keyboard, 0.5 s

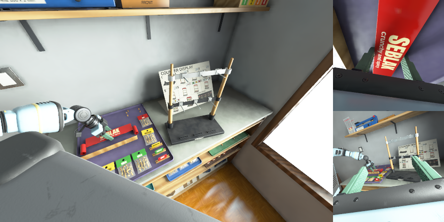R 459 291 95, -70 -18 69, 70 1 71, 101. L -330 565 426, 31 94 16, -46 0 89, 59. Base. Head 21 42. Camera 585, 0 67 74, 100 0 0

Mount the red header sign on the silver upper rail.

L> d1 r20 w1 x9
